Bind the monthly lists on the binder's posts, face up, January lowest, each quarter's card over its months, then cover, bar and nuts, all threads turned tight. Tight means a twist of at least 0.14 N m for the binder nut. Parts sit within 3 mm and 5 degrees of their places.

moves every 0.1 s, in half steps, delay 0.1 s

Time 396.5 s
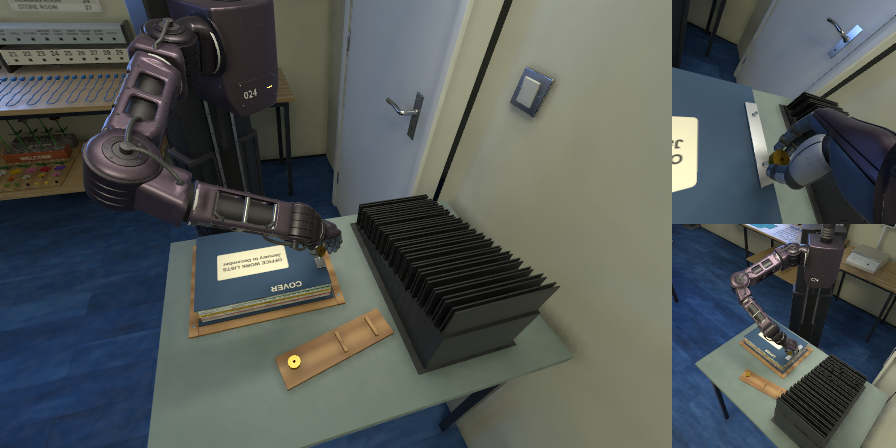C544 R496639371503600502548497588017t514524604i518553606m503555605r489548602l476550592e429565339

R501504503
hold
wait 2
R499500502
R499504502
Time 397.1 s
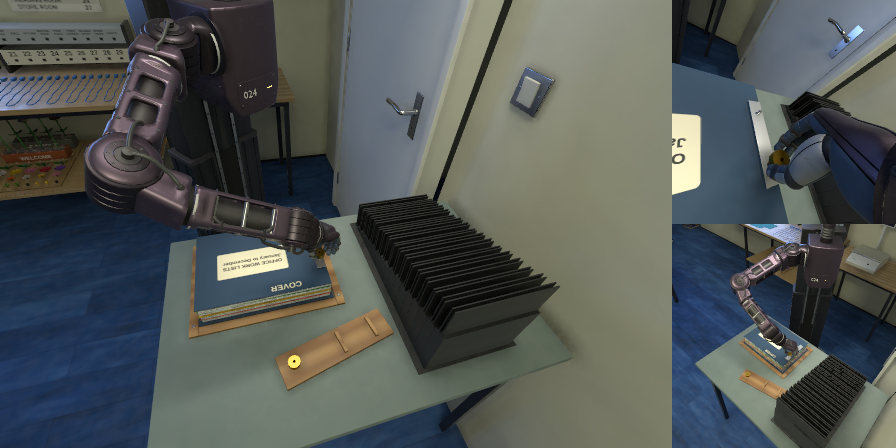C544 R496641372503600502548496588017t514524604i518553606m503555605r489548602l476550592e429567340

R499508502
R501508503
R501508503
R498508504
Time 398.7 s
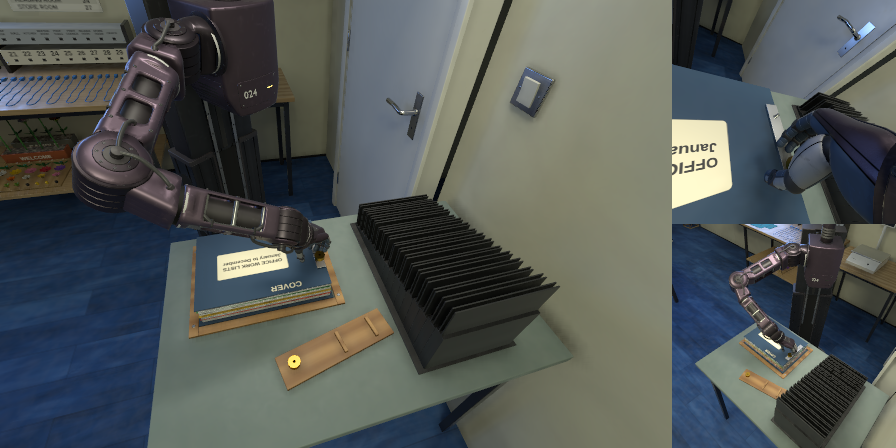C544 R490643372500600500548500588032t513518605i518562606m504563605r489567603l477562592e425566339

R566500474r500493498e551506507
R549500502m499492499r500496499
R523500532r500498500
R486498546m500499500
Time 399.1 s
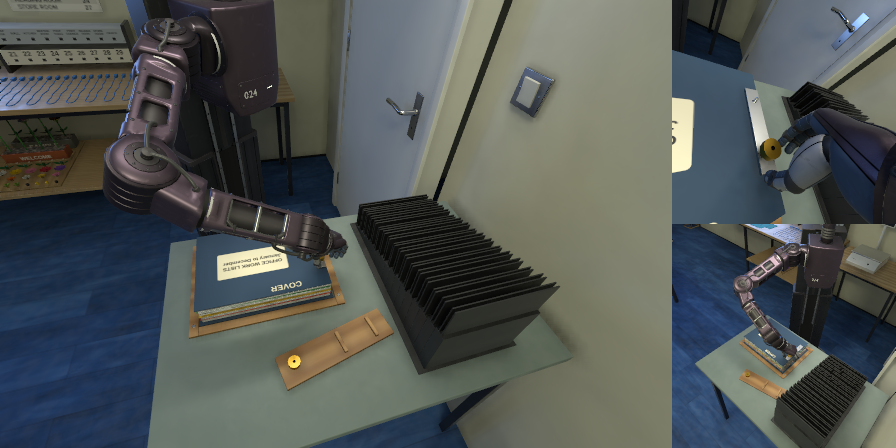C544 R500644369499600500548500588031t513518604i517561605m503561605r490561601l477563591e434567340

R459496539r500500501
R444498524
R448498510t502506500
R465500500t501502500
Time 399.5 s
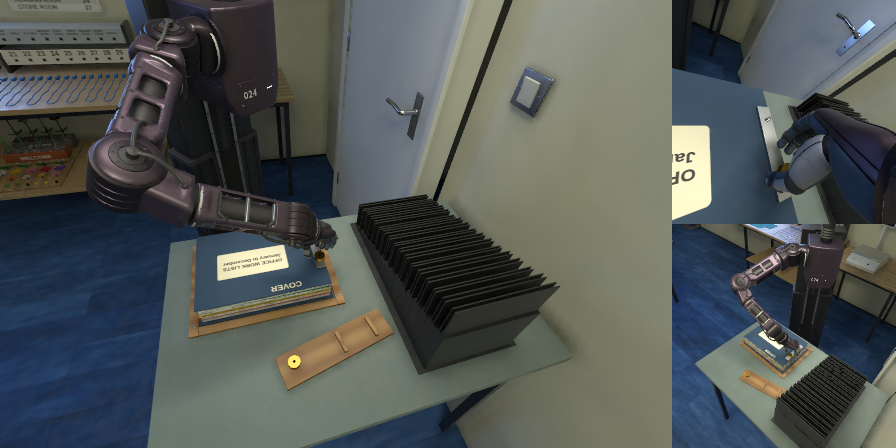C544 R492643375500600500548500588031t512517605i517561605m503560605r490561602l477563591e429566340

hold
hold
hold
R501498503
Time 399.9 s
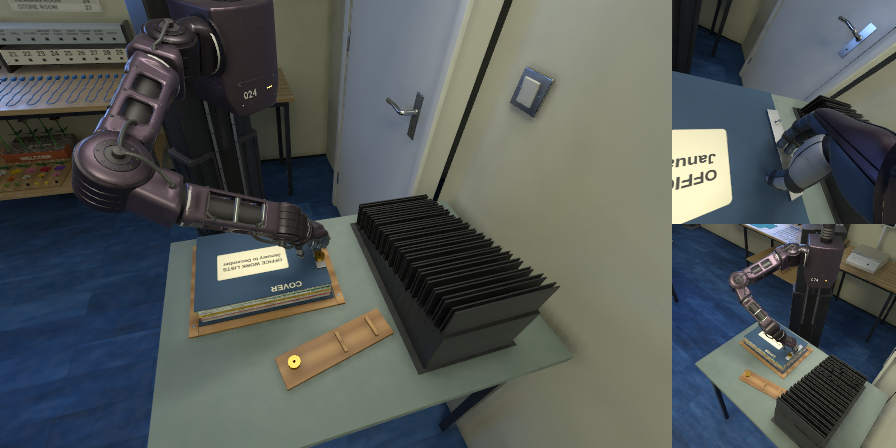C544 R489644375500600500548500588030t513518605i517561605m503560605r490561602l477563591e425566339

R499498502t500501500i500498500m500499500r500496500l500496500
R491498500t500506499i500497500
R489500495t500504500i500496500m500496500
R514500482t500507499m500498500
R545500467t499500500m500498500e536504503
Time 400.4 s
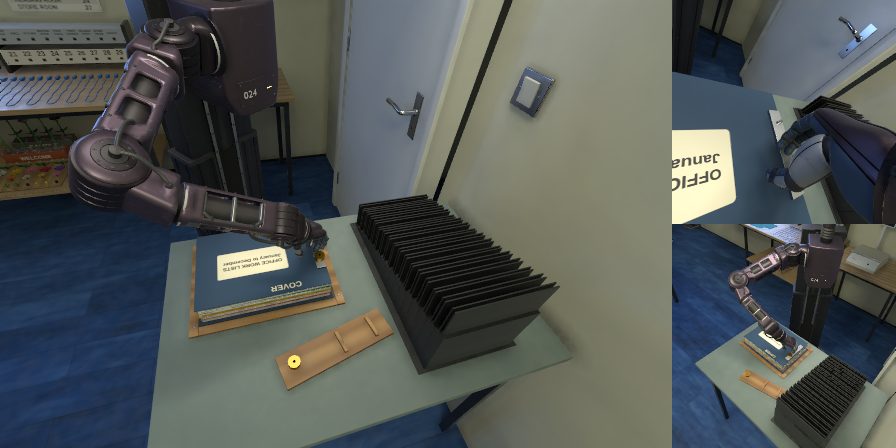C544 R488643375500600500548500588024t513522604i517558605m503559605r490557602l477559591e424566339

R569500462t500499500e554506506
R574500465r499493499e557510509
R549500488m500493499e536506507
R514502519m500498499r500499500e514498502
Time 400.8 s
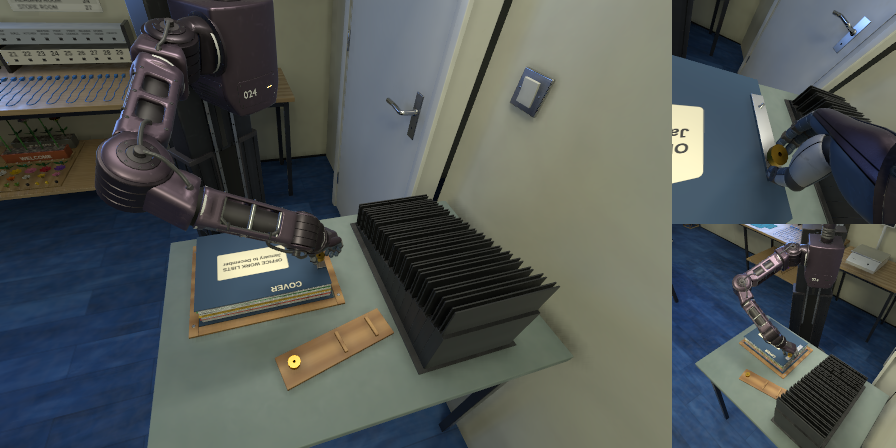C544 R498643369500600500548500588025t513522604i518561606m503559606r490557602l477559591e433567340

R472500540m500499500
R442498543r500501500
R431498529
R441498511t503505500
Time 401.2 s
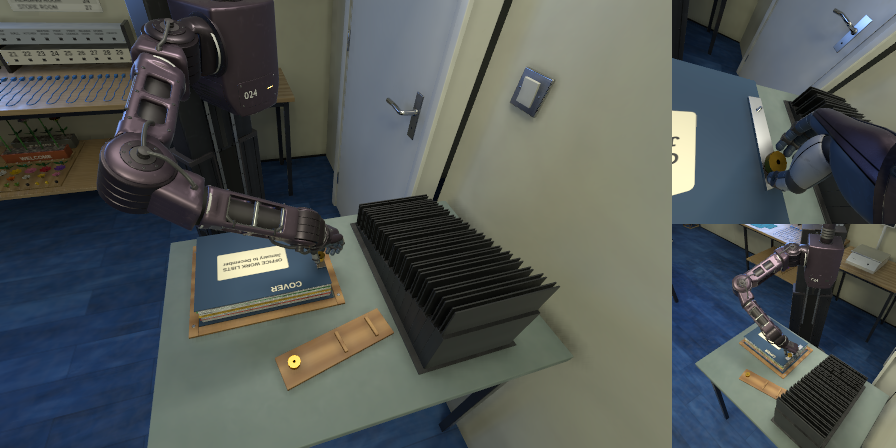C544 R496644373500600500548500588026t510518605i517556605m503556605r490557602l477559591e431566340

R487500485t501502500
R536500468
R567500461
R574502465r499494499e557508509
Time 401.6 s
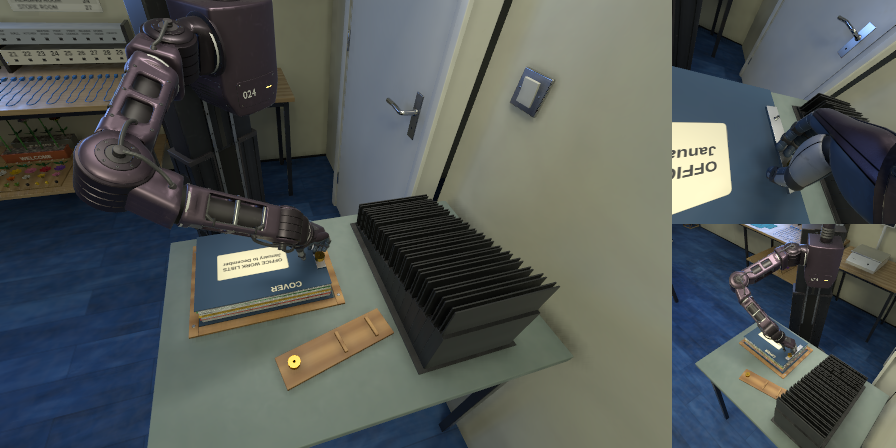C544 R491643372500600500548500588021t513522604i517556605m503556605r490563603l477559591e427566339

R549502488
R514500517r500499500
R473498538
R443498541
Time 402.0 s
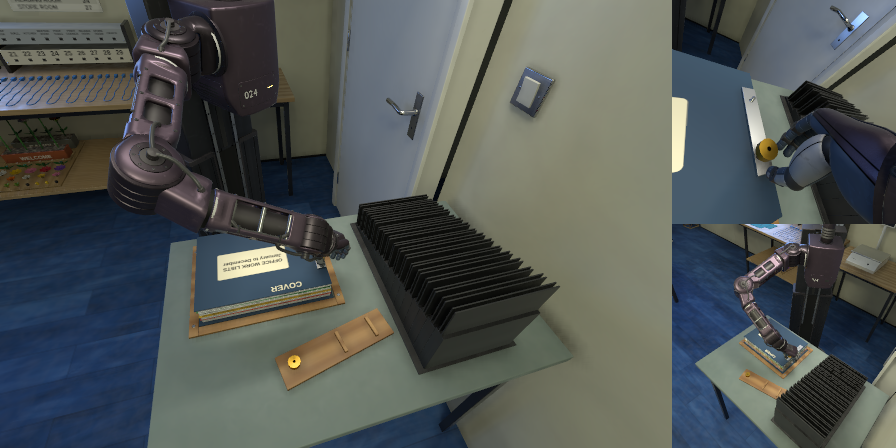C544 R501644370499600500548500588021t513522604i517557605m503556605r489557602l477559591e435567341

R431498529
R441498511
R487498485
R536500468e525502502
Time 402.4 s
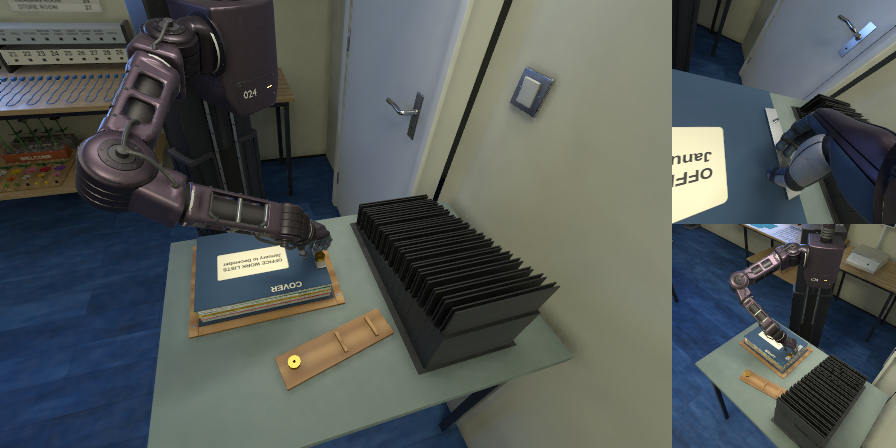C544 R489644375500600500548500588022t513522605i517556605m503556605r489557602l477559591e425566339

R569500462e554508506
R574502465e557512509
R549502488r500497499e538508508
R514500519r500499500e514498502
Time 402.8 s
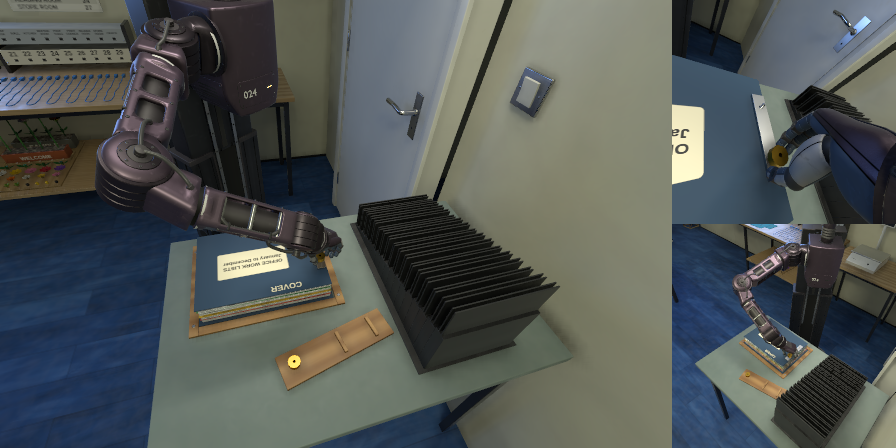C544 R498644369500600500548500588024t513522604i518561606m503558606r489557602l477559591e433567340

R472498540e485492495
R443498541r500501500e458488491
R431500529t503502500e445490491
R441498511e450492494
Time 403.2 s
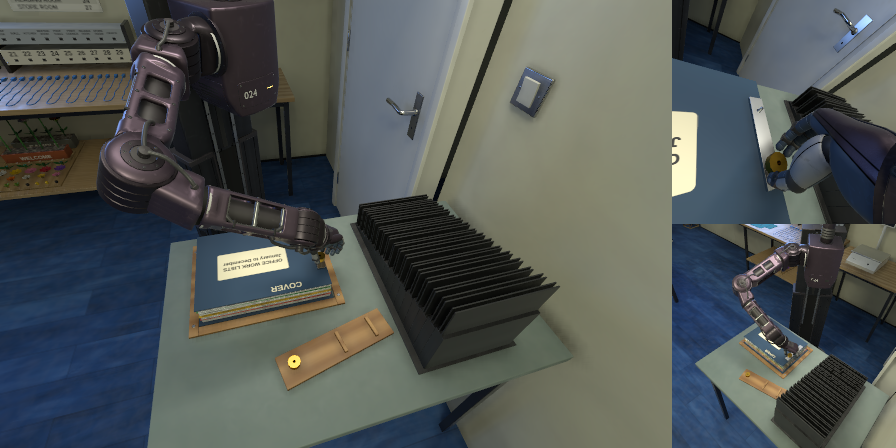C544 R495644373500600500548500588026t510518605i517556605m503556605r489557602l477559591e431566340

R487498485e481498498
R536500468e523508503
R567502461r500499500e547512507
R573502466e552512510
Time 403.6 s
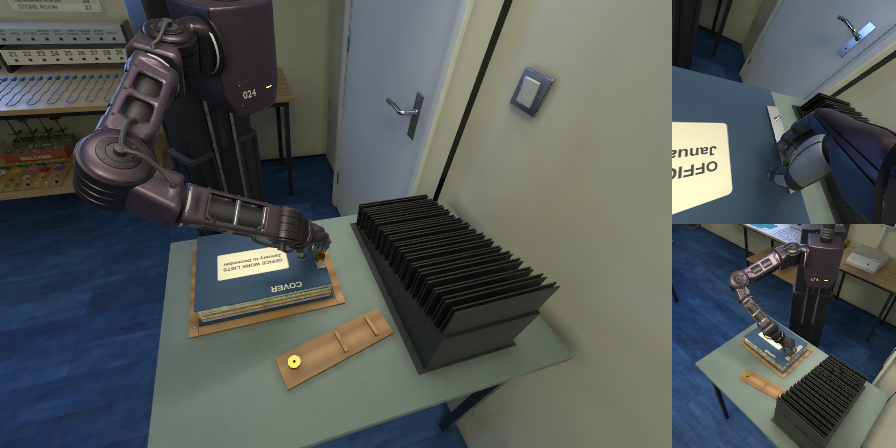C544 R491644372500600500548500588022t513522605i517556605m503556605r490563603l477559591e428566339

R550502489e538506508
R514500517
R473498538
R442498543
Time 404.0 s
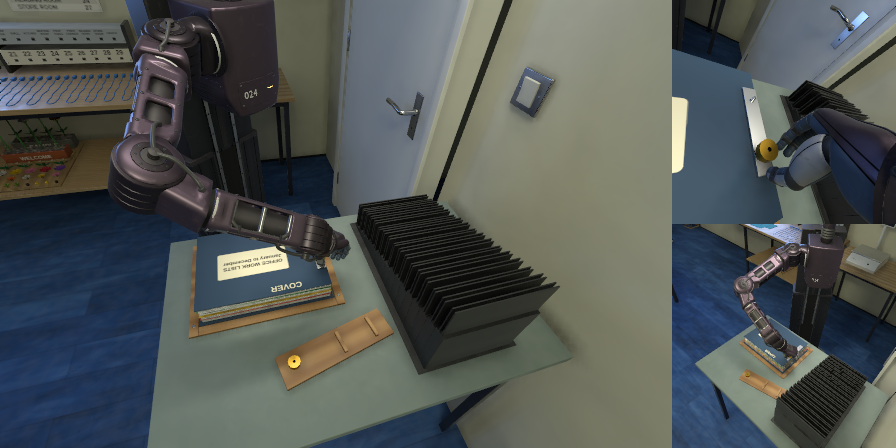C544 R501644370500600500548500588022t513522605i517557605m503556605r489557602l477559591e435567341

R430500531
R441498511t504505499
R487500485t501501500
R536500468e525502502
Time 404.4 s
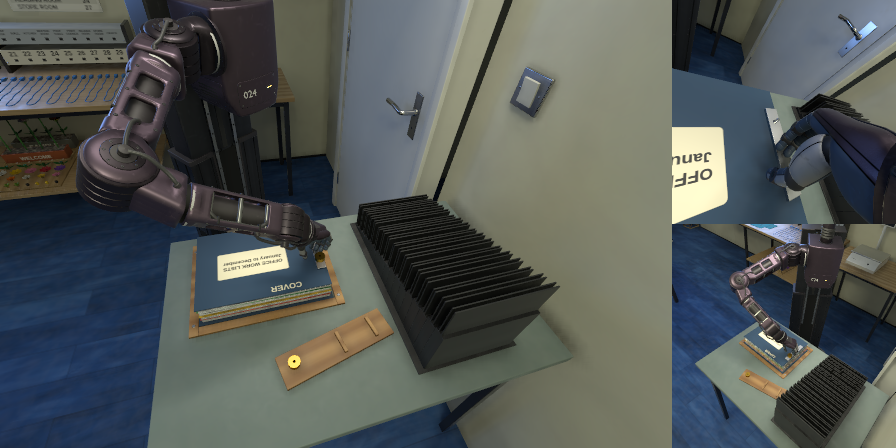C544 R489644375500600500548500588022t513522605i517556605m503556605r489557602l477559591e426565339

R567500461e550508506
R574500465e557510509
R548502490
R520500515
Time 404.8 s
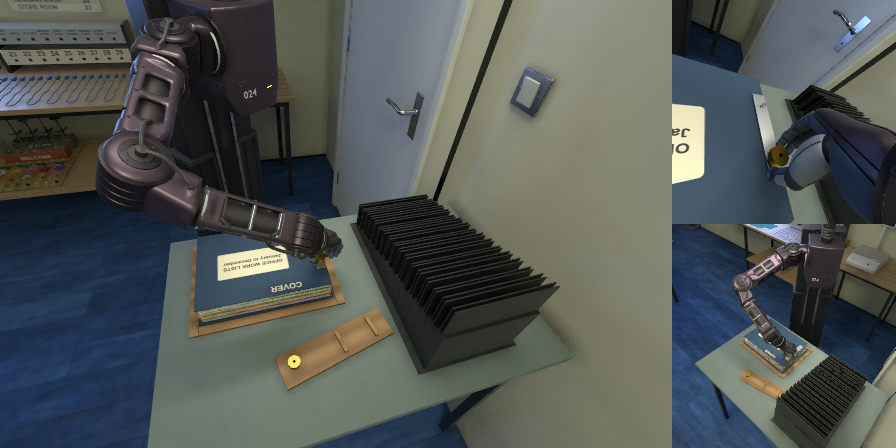C544 R498644369500600500548500588025t513522605i518561606m503558606r490557602l477559591e433567340

R500498524
hold
hold
hold
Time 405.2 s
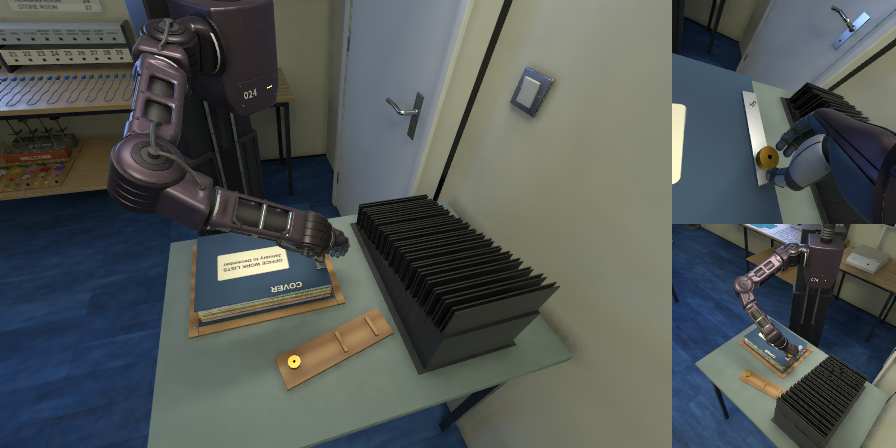C544 R501644371500600500548500588023t512521605i517556605m503556605r490557602l477559591e436567341

Rt501502499
hold
Rt501502499
R500500504
Rt501503500
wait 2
R471498518t502503500
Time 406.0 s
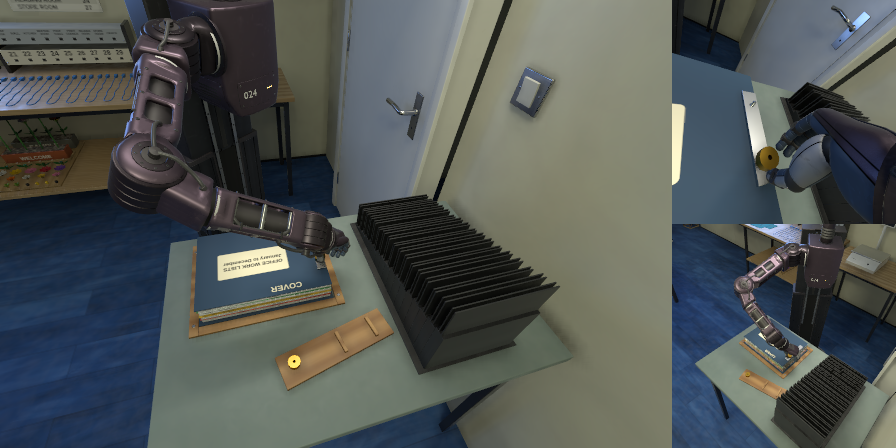C544 R501644371500600500548500588023t512521604i517556605m503556605r490557602l477559591e436567341

R443498532t502504500
R426500529
R438498512t506508499
R487500485t501501500e484494497
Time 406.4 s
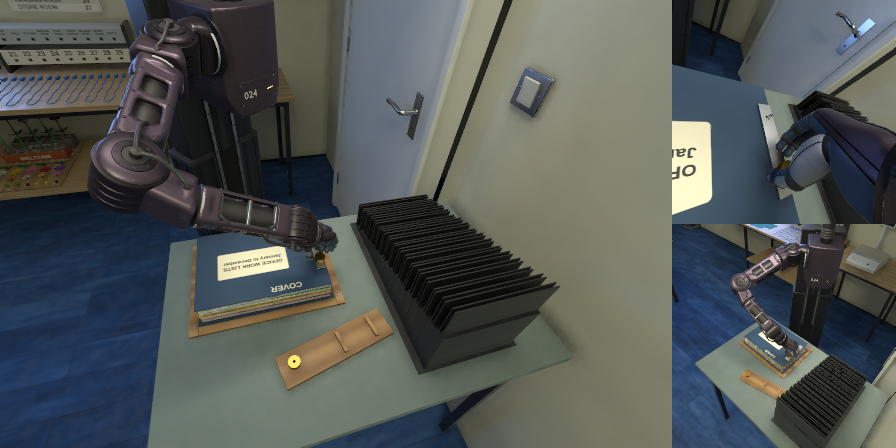C544 R492644375500600500548500588022t512522605i517556605m503556605r489557602l477559591e429566339

R536500468t499498500e525502502
R567500461e551510507
R573500466e552512510
R548500490e538508508
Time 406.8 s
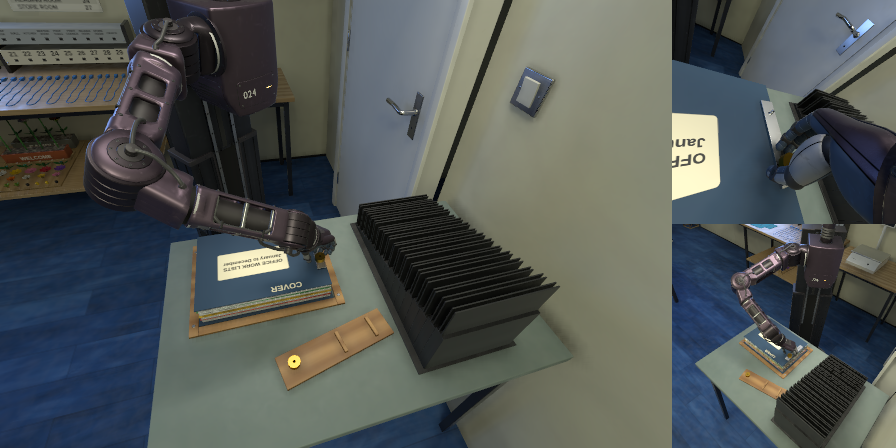C544 R495644371500600500548500588023t513523605i517556605m504561607r490559603l477559591e431566340

R514500519e516500503
R473498538e485492495
R443498541e460488491
R431500529e448488490
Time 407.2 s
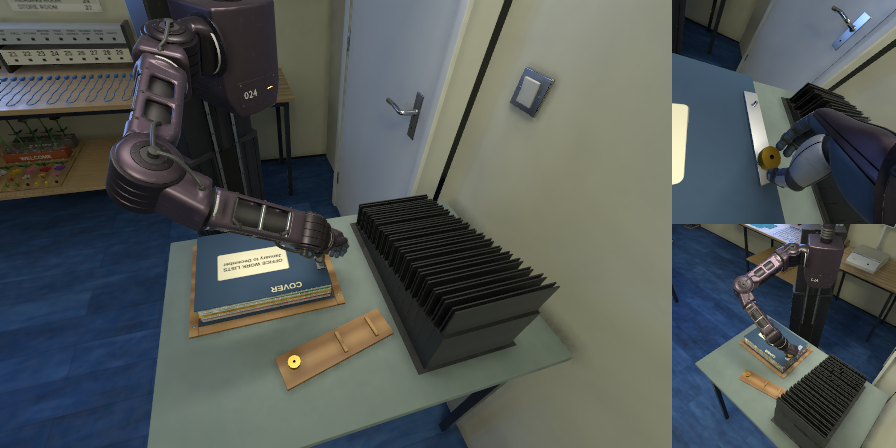C544 R499644372500600500548500588024t509519605i517556605m503556605r489557602l477559591e434566340

R441498511t505506499
R487498485t502502500
R534500467t500501500
R566502463
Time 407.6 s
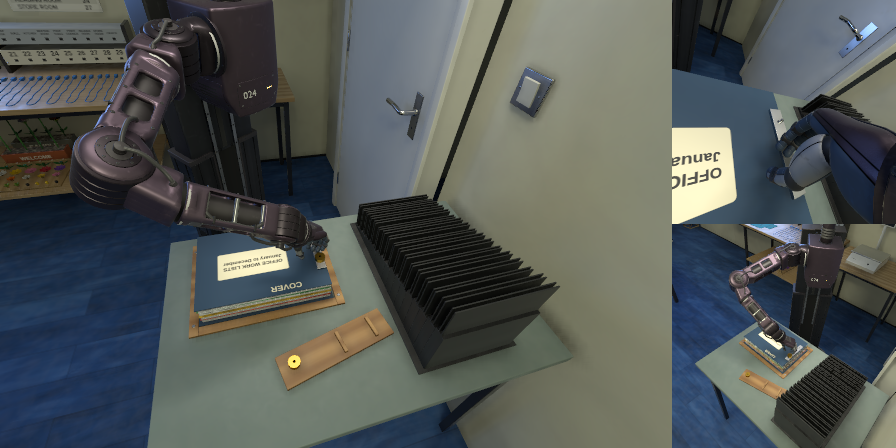C544 R489644374500600500548500588021t513522604i517556605m503556605r490557602l477559591e426565339

R573500466
R548502490
R514500519
R472498540e483488495
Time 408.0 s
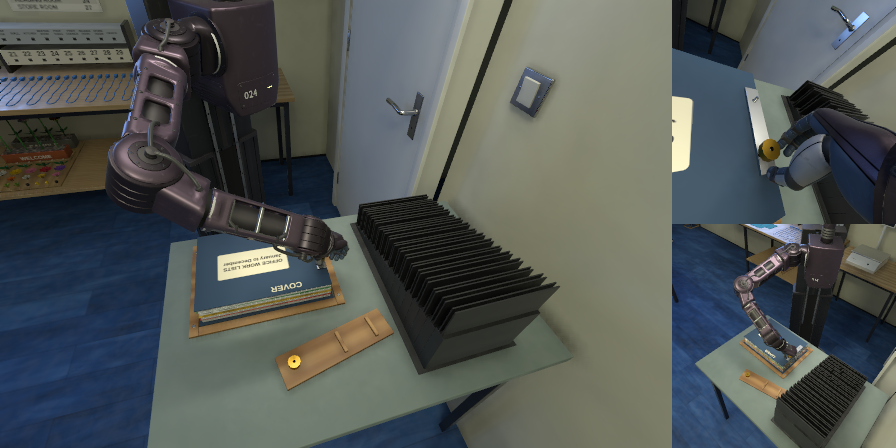C544 R501644368500600500548500588022t512522605i517557606m503557606r489557602l477559591e435567341

R443498541e463482490
R429500528t504502500e449486491
R441498511t506506499e449490493
R487500485t502502500e481500498
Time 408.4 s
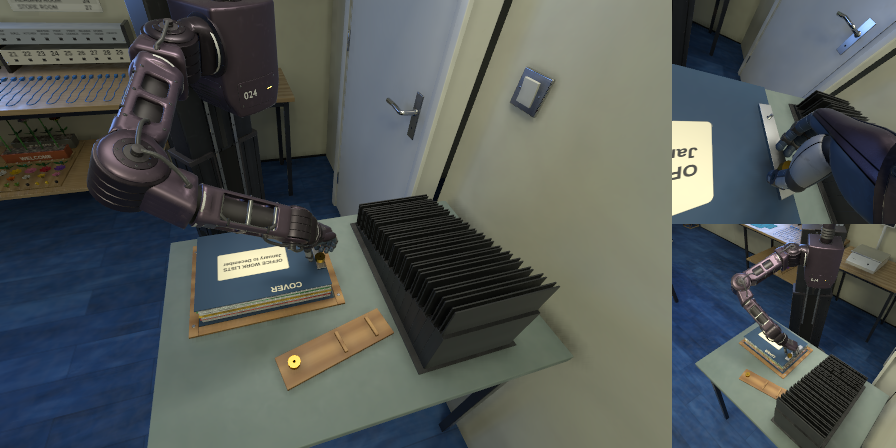C544 R492644375500600500548500588023t511521605i517556605m503556605r489557602l477559591e429565339

R536500468e523508503
R566500463t499500500e547512507
R573500466e552512510
R550500489e538506508
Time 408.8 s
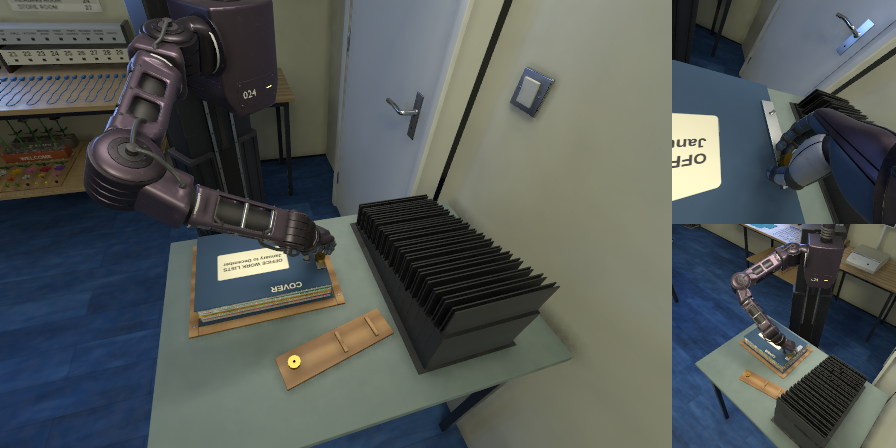C544 R494644371500600500548500588024t513522605i517556605m504561607r490560603l477559591e431566340

R514500519
R470500539
R442498543
R430500531t504502500
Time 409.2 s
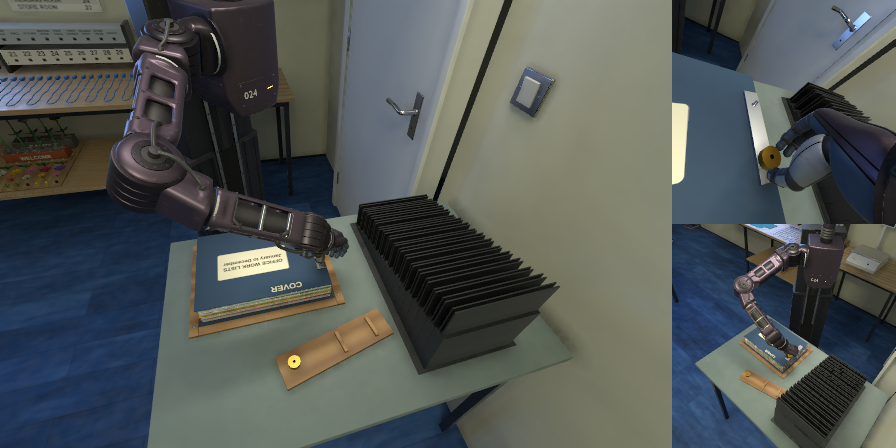C544 R499645372500600500548500588024t509520605i517556605m503556605r489557602l477559591e435566340

R441498511t505506500
R487500485t502502500e486496498
R537500466e525502502
R567500461t499500500
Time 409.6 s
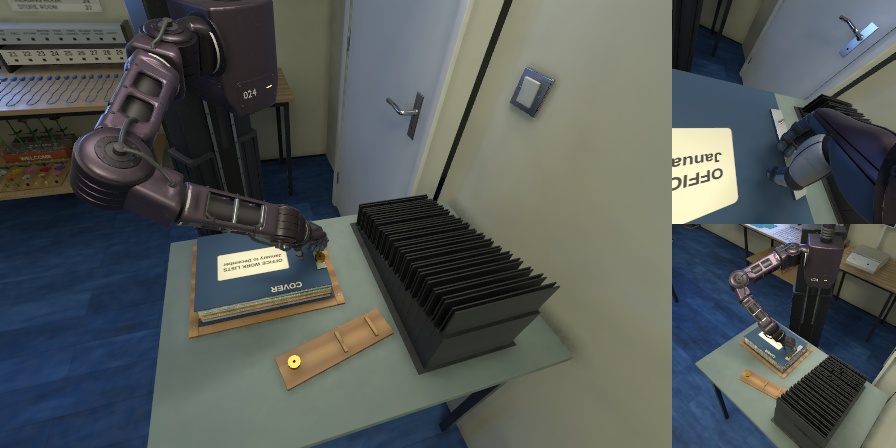C544 R488645374500600500548500588021t513522605i517556605m503556605r490557602l477559591e426565339

R574498465
R548500490
R513500521
R470500539
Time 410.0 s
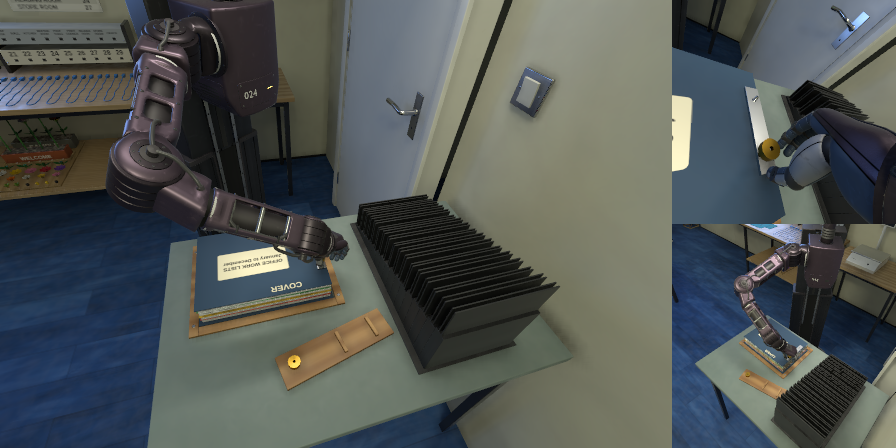C544 R501645368500600500548500588022t512523605i517557606m503557606r489557602l477559591e436567341

R443498541e465484491
R431498529t504502500
R441496511t506506499
R487500485t502502500
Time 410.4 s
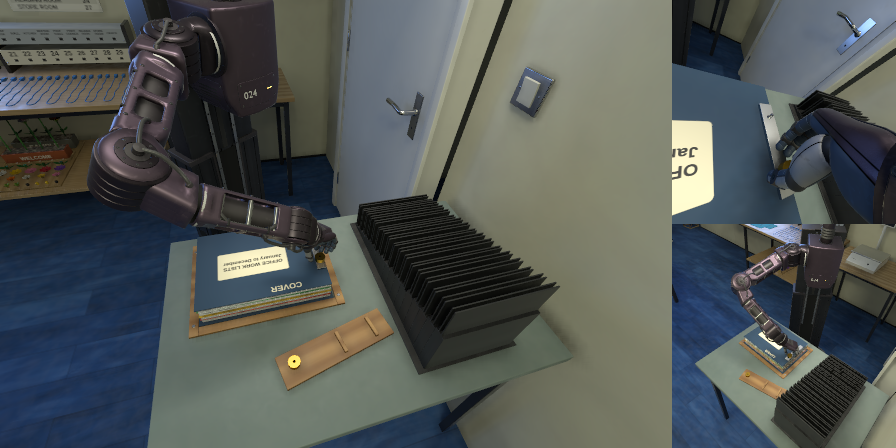C544 R492645375500600500548500588023t511521605i517556605m503556605r489557602l477559591e430564339

R532500470
R547500481t499499500
R540500493
R522500499r500496499
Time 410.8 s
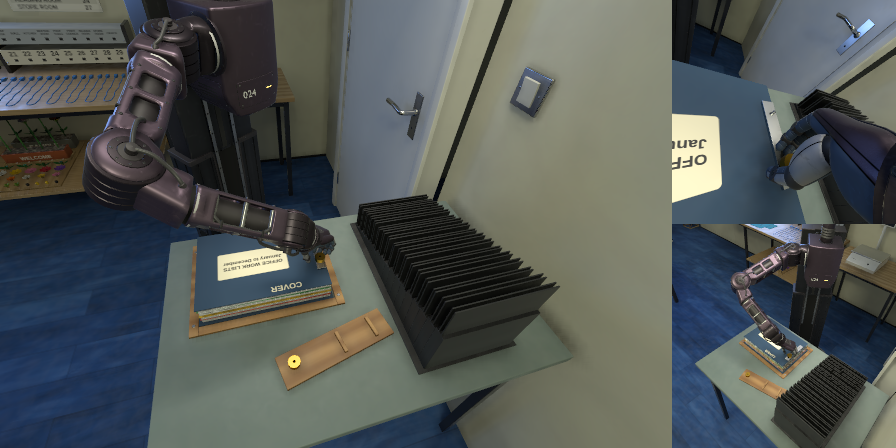C544 R493644372500600500548500588022t513522605i517556605m504559606r490560603l477559591e430565340

Rm500498499r500499500
hold
hold
R503496499t500505500i500495500r500495500l500495500
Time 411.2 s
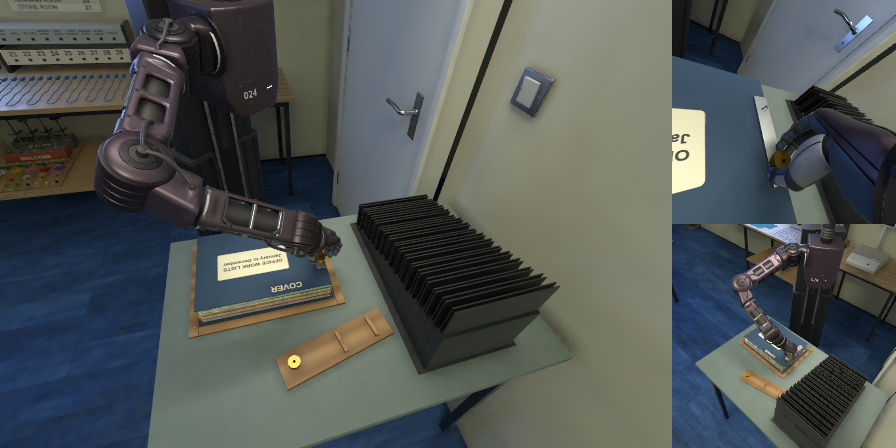C544 R496645371500600500548500588023t512521605i517556605m503557605r490557602l477559591e432566340

R503496497
R503496497500502500500t500503500i500497500r500495500
R503500499500504500500t501509497i500494498m500496499r500497500l500496500
R502500501500508500500t502520493i499488496m500493498
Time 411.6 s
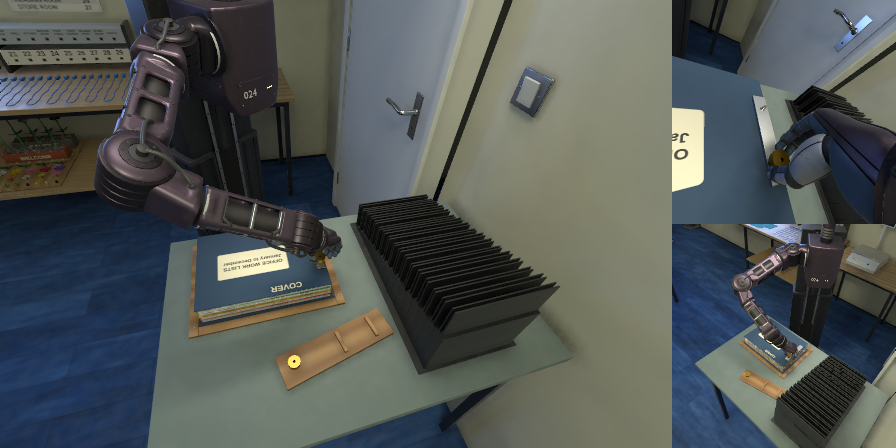C544 R496644371500600500548500588021t513523605i518555606m503557605r490552602l477555591e432566340

R500500500500510500500t503527489i499484494m500491497
R502498501501514498500
R502498501501518498500t503526489i499483494m501490497r500499500l500499500
R504498502498522499500e497486497
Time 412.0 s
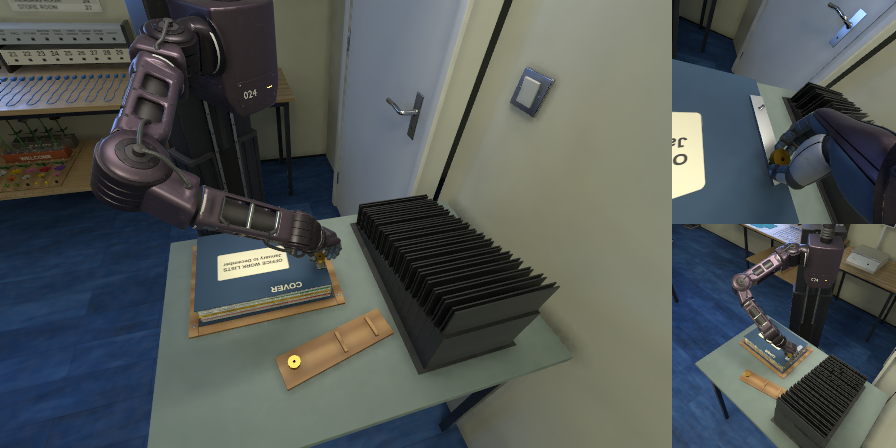C544 R496644371500600500554500584017t512526604i518554606m503557605r490550602l477552591e431566340

R504498502498524499500
R504498502500524500500
R504498500500526500500t507526489
R504498500500526500500
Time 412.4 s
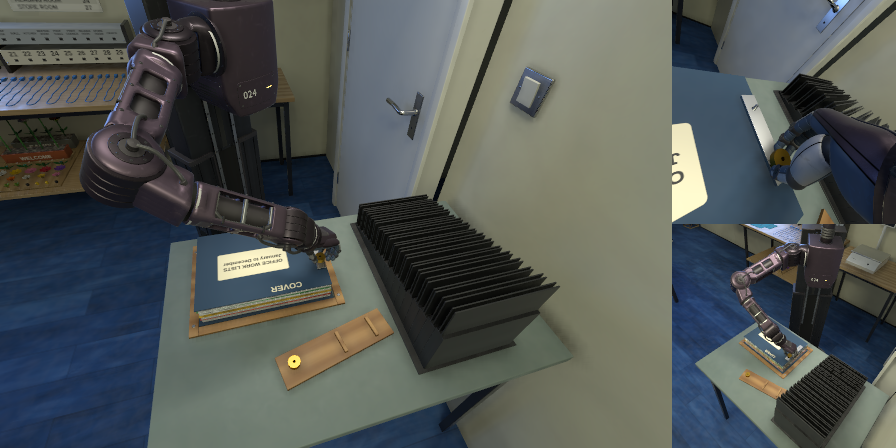C544 R496644371500600500566500575017t509526604i519554606m503557606r490549602l477551591e430563339

R504498500500526500500
R504498500500520500500
R504498500498514499500t509526489m500489496
R504498500498510499500
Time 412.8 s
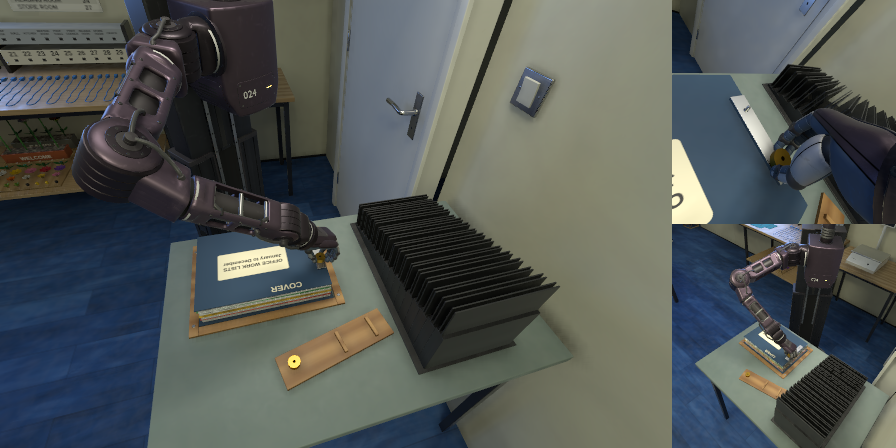C544 R496644371500600501577500563017t509526604i520554606m503557606r490549602l477551591e430561339

R504498500500510500500
R504498500500510500500t510526489e496504500
R504498500500510500500e489506500
R501500503500500500500e500500500
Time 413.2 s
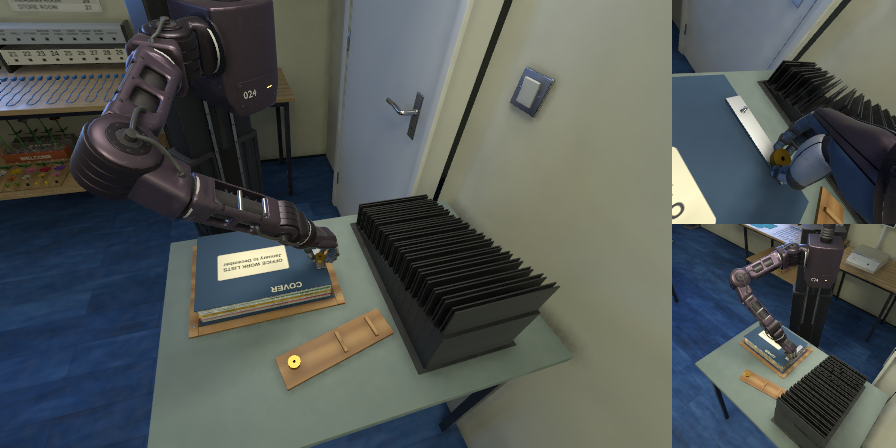C544 R496644371500600500581500558017t509526604i520553606m503556606r490549602l477551591e430560338

hold
Rt501522490i498483493m502486495r500498500l500498500
hold
Rt498522491r500498500
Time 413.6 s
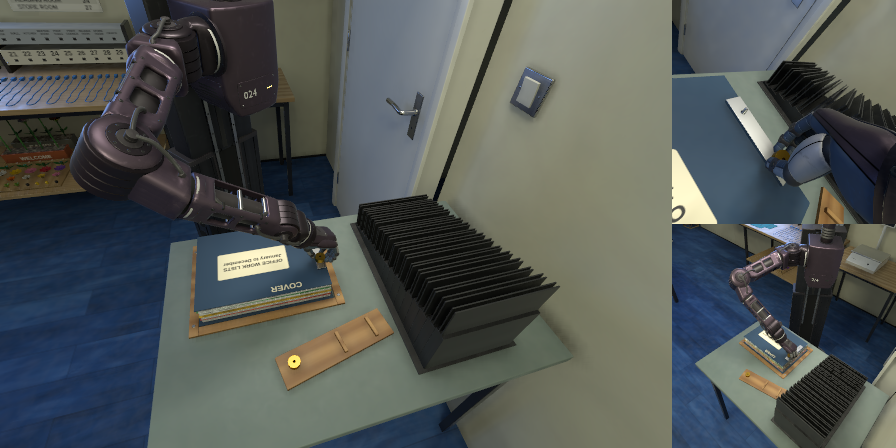C544 R496644372500600501581500559011t519530603i519551605m503556606r490548602l477550591e430560338

Rt497521492m501487495
Rt498510497i498493498m500494498
R501498498t500500499i500501500m500501500r500501500l500501500
R501496498t500498499i500503500m500503500r500504500l500503500
Rt500496500i500504500m500504500r500506500l500505500
R502498501500492500500t498492500i499506499m500506499r500512500l499511500
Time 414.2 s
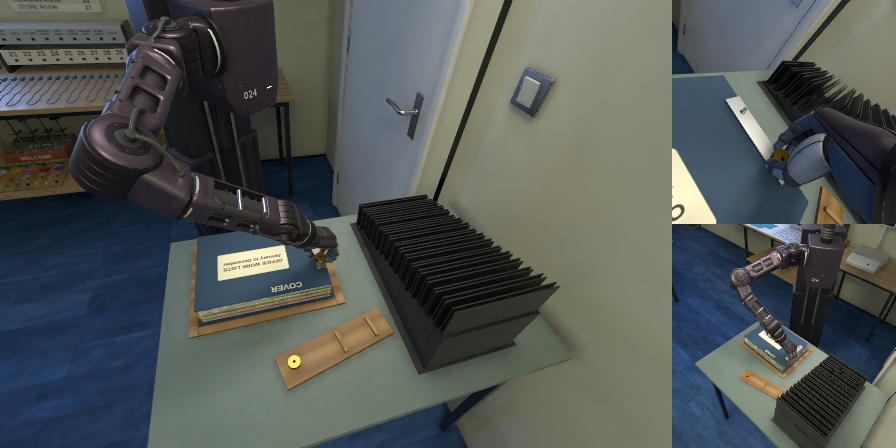C544 R496644371500600500581500558017t519527603i520555606m503559606r490549602l477551591e430560338

R500500500500480500500t495491501i499506499m500504499l500509500
R500500500500472500500t495494501i498505500m500500499r500507500l500508500
R500500500498470499500t496497501i499502500m500498500
R502500501498468499500i499499500
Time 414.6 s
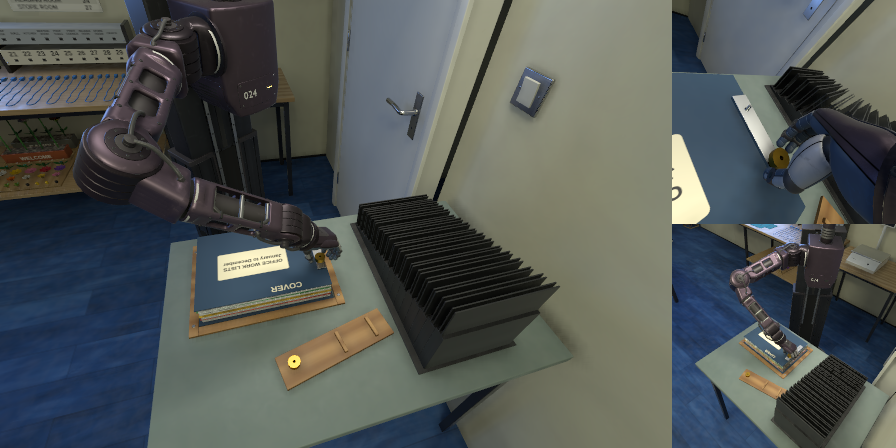C544 R496644371500600500572500569030t515519604i518561605m503562605r490560602l477561592e429561339

R501500503500468500500t499500500
R500500500500468500500t499500500
R500500500500470500500
R500500500500478500500
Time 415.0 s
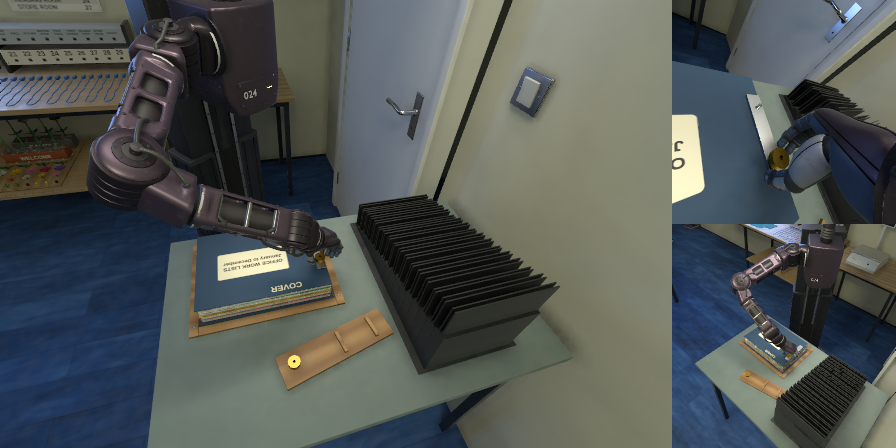C544 R496644370500600500555500584029t513518605i518560605m503561605r489561602l477562592e431565339

hold
hold
Rt500502500m500499500r500498500l500498500
R501498503t500505500i500496500m500495500r500495500l500494500
R504498502t500505500r500495500
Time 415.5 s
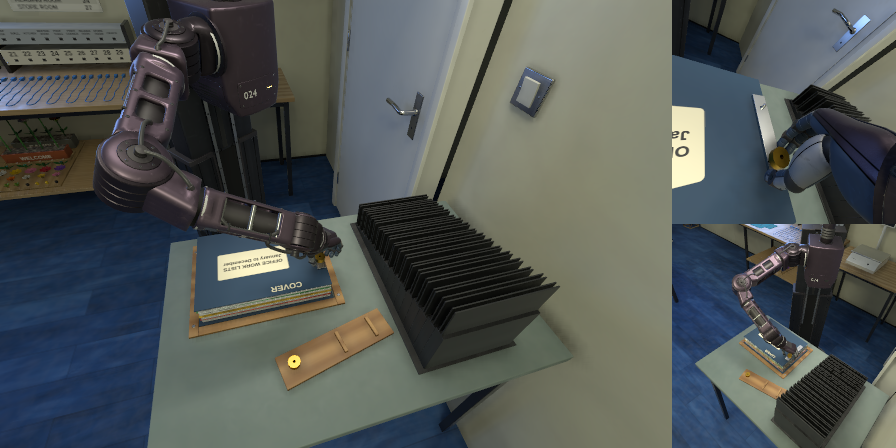C544 R496644370500600500549500587028t513519605i518560605m503560605r490560602l477561592e432566340

Rt500505500i500499500m500495500r500495500l500495500
R502500501498504499500t500505500i500502500m500501500r500494500l500495500
R500500500498506499500r500494500l500495500
R499500502500510500500t500504499i500496500m500497499r500498500l500498500
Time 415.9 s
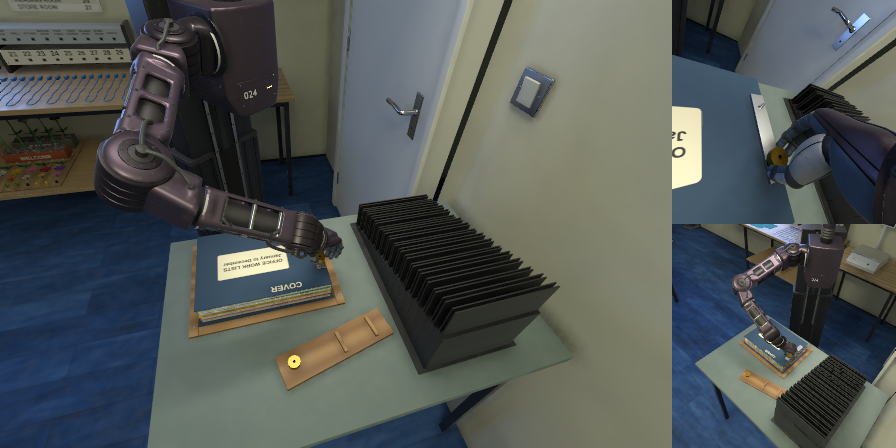C544 R497644370500600500550500587022t513524605i518560605m503558606r489553602l476554592e432566340

R499500502500514500500t501513495i499489498m501493498e499488497
R501500503500518500500t501518493i499487497m501492498
R501498503500520500500
R499498502500522500500t502518494i499488497r500499500l501499500
